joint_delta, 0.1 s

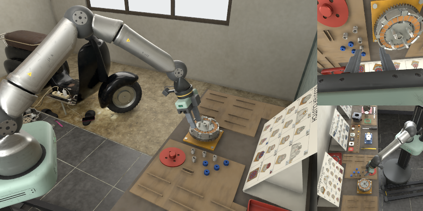R joints -29 51 -39 89 20 35 40, 677 -27 915, 25 -29 -92, 77 64 1, 40. Torso joints 542. Base. Camera 289 -691 1506, 28 78 -56, 94 -35 -3

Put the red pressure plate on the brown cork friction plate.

R550437549578515519433500 B500500500
